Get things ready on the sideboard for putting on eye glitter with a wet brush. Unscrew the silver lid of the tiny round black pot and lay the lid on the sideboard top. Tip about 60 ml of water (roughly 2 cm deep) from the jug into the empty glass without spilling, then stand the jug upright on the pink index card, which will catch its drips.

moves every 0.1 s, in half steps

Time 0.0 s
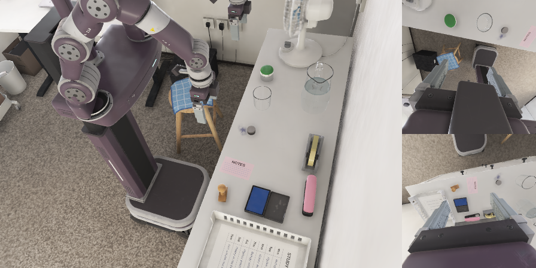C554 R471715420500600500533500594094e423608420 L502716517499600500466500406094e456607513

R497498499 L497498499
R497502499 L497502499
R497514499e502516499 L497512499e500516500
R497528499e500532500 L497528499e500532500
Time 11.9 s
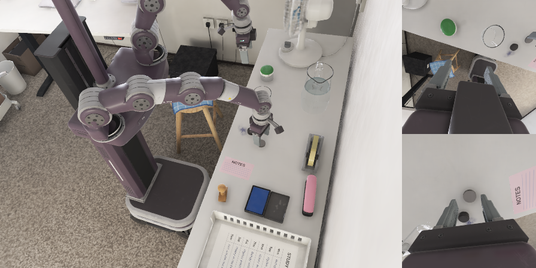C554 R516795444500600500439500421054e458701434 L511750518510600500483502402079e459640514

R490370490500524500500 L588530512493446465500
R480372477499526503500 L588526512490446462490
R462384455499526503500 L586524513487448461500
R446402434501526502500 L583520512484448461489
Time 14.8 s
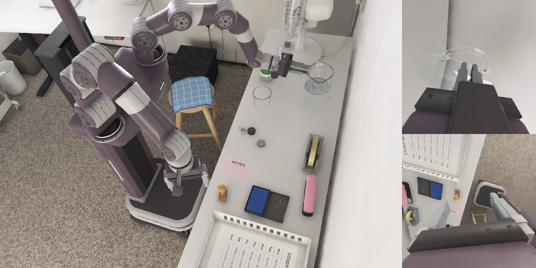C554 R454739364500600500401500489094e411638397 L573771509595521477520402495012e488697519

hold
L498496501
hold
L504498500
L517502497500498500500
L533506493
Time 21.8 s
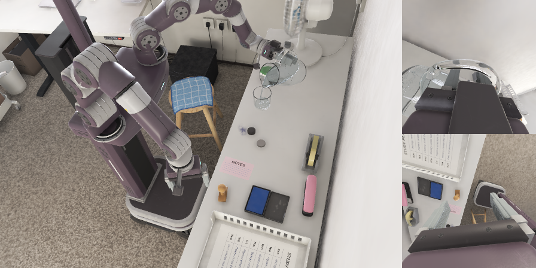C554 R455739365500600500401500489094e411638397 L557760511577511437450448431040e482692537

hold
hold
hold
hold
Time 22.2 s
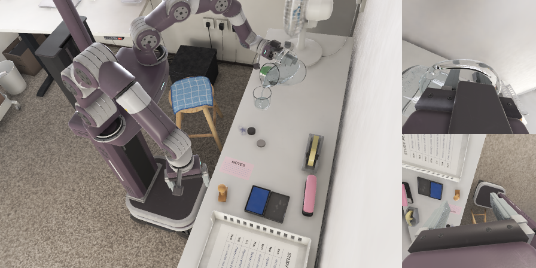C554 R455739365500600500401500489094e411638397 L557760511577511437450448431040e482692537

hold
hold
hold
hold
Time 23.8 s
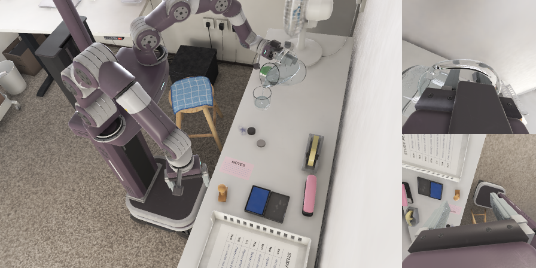C554 R455739365500600500401500489094e411638397 L557760511577511437450448431040e482692537

hold
hold
hold
L502486503493500511500
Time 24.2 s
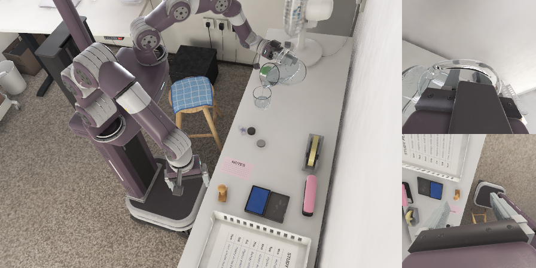C554 R455739365500600500401500489094e411638397 L557760511576511436450447431040e482692537

L507484508482500522500
L508484509481500523500
L507486508484500521500
L506486506488500516500
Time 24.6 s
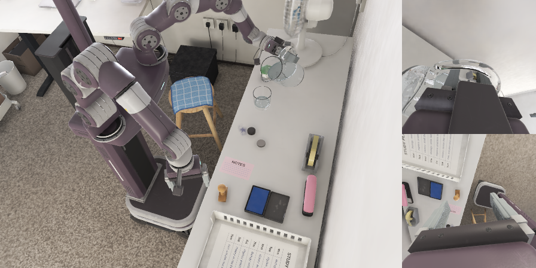C554 R455739365500600500401500489094e411638397 L560759514574515434461429441041e483691538

L503488505491498512500
hold
hold
L496490500500500500500
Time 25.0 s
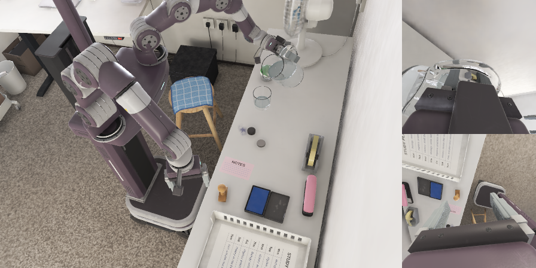C554 R455739365500600500401500489094e411638397 L560759514574515434464426443041e483691539

hold
hold
hold
L496482493495500507500
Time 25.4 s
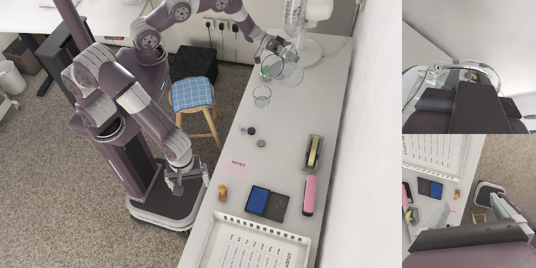C554 R455739365500600500401500489094e411638397 L560759514574515434465425443041e483691539

L495472487489500513500
L496460481484500521500
L497454479480500525500
L496452477478500526500
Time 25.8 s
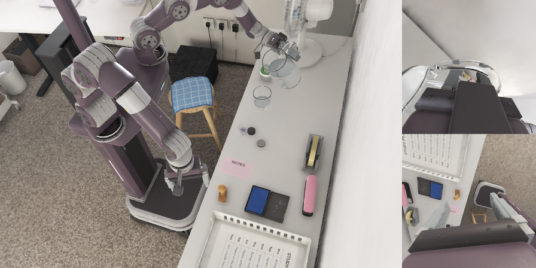C554 R455739365500600500401500489094e411638397 L560752510571519432478414454041e482685537

L494454473478500526500
L492456470478500526500
L486462464477500525500
L475470452480500521500
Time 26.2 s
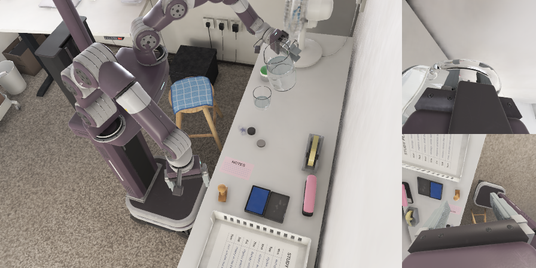C554 R455739365500600500401500489094e411638397 L559745504568520429495405469041e482678534

L466476437485502518500
L455488426489502513500
L448496417492500509500
L442504416
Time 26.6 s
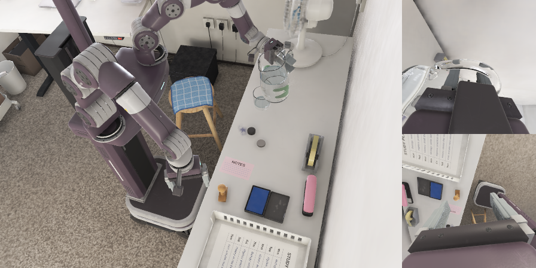C554 R455739365500600500401500489094e411638397 L550745487567520429501403474041e481672525

L441504417495502507500
L442508418494504510500
L442506418493504511500
L441506417493504511500
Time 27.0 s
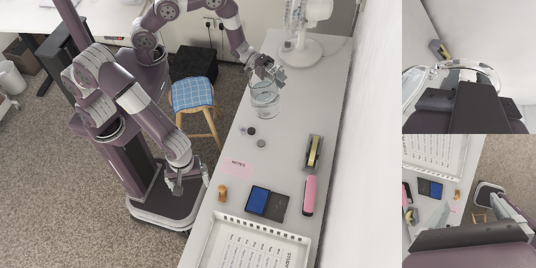C554 R455739365500600500401500489094e411638397 L539748470567519428503403476041e480671513

L441508417494504513500
L442508418494504513500
L442506418493504511500
L442508418493504511500
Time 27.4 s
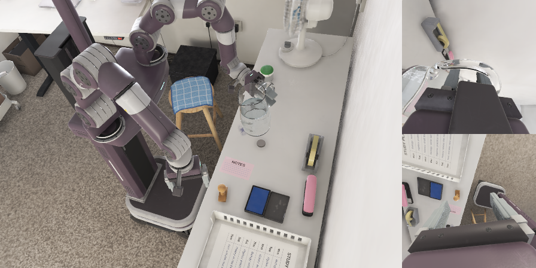C554 R455739364500600500401500489094e411638397 L528752452566520428506402479041e479672499

L442508418493504511500
L439508418494504513500
L439508418494504513500
L442508418493504511500
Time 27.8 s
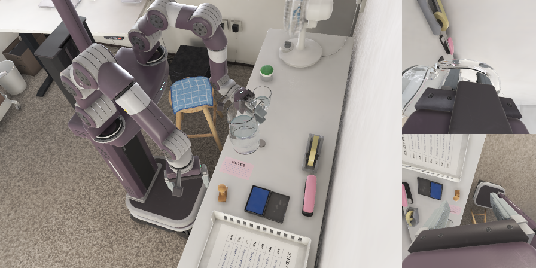C554 R455739364500600500401500489094e411638397 L517755434566520427509402481041e474675481

L445512423493504511500
L452526437
L462542455494506510500
L477552476
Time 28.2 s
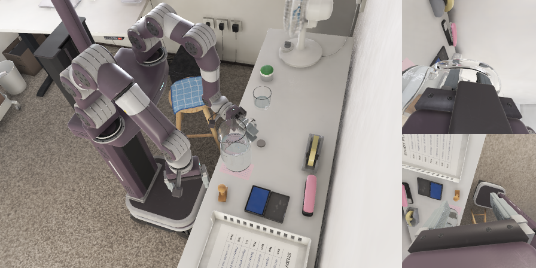C554 R454739364500600500401500489094e411638397 L509763421565519427509402483041e468682467

L490554494
L495548503
L496536505
L496520505496502509500
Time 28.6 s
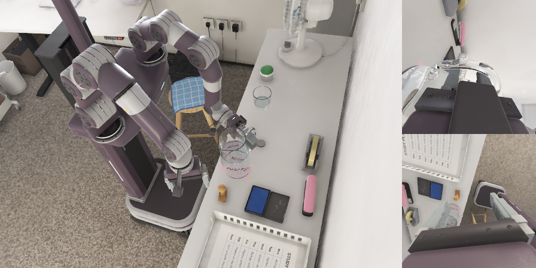C554 R455739364500600500401500489094e411638397 L509774421564519426509402483041e469694465

L496510505
hold
hold
hold
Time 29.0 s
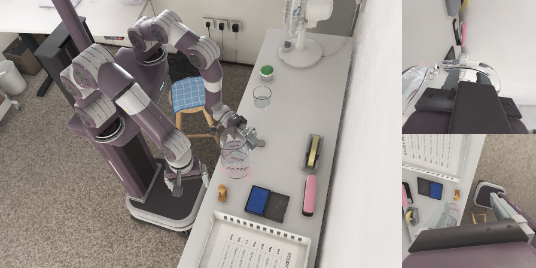C554 R455739364500600500401500489094e411638397 L509775421564520426512402484041e470695466

hold
hold
L492502502500500504473
hold
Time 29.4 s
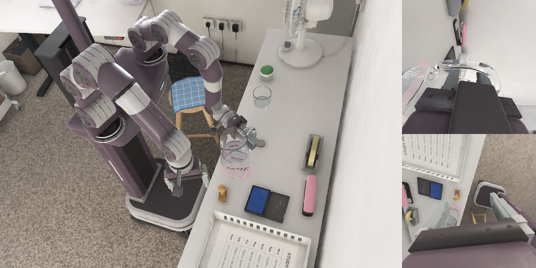C554 R454739364500600500401500489094e411638397 L509775421564520426512402484041e470695466

hold
hold
hold
hold
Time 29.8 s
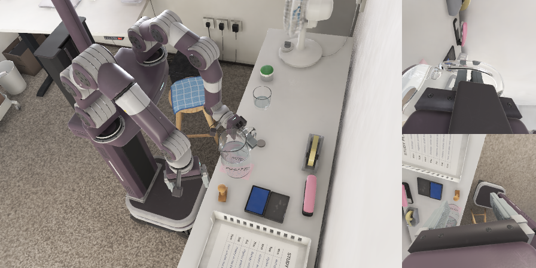C554 R454739364500600500401500489094e411638397 L509775421564520426513402484014e469695465

L495500503501502502500
hold
L491502508
L483498519
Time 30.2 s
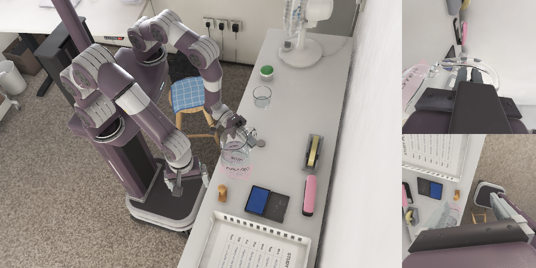C554 R455739364500600500401500489094e411638397 L508775422564520426513402484014e470694466

Re502502499 L471494533e508494507
L460488546
L460478551
L464462546
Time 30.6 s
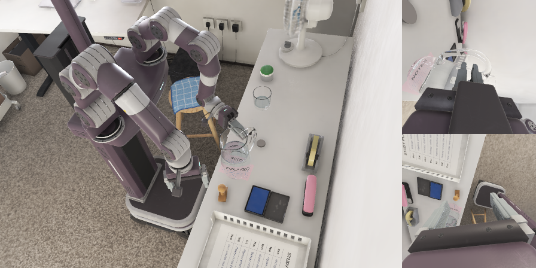C554 R454739364500600500401500489094e411638397 L500771431563521426513402484014e471692468

L476442535498500501506
L492424523
L505420518500500500532
L516434521
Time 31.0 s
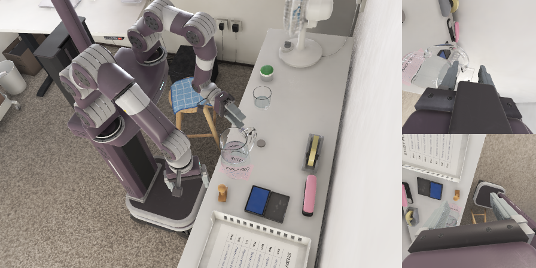C554 R454739364500600500401500489094e411638397 L499756436563521426514402484050e469677474

L523446524499500498531
L528450525
L526456524500500500516
L520466519
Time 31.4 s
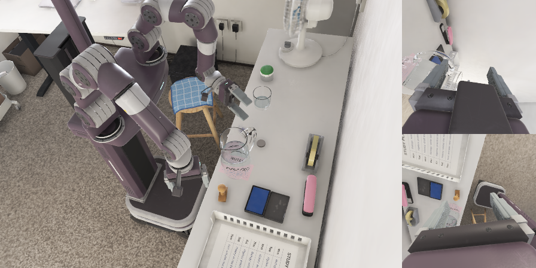C554 R454739364500600500401500489094e411638397 L505746441564521426514402484094e469666482

L511476512
hold
hold
L499498503
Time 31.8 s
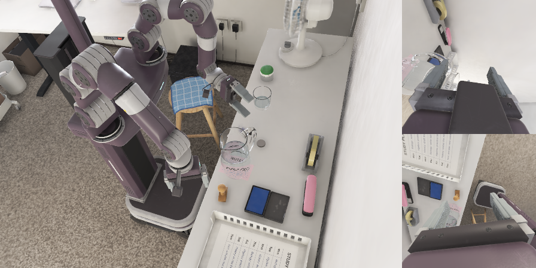C554 R454739364500600500401500489094e411638397 L506744441563521426514402484094e469663485

hold
hold
L498498501
hold
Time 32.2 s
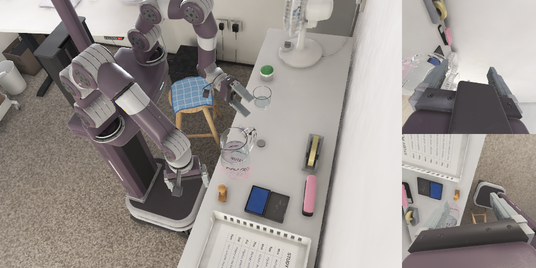C554 R454739364500600500401500489094e411638397 L506744441564521426514402484094e469663485

hold
hold
hold
hold
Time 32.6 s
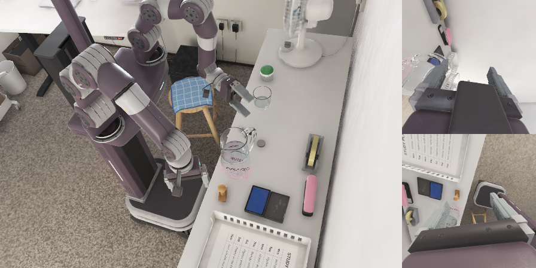C554 R454739364500600500401500489094e411638397 L506744441564521426514402484094e469663485

hold
hold
hold
hold
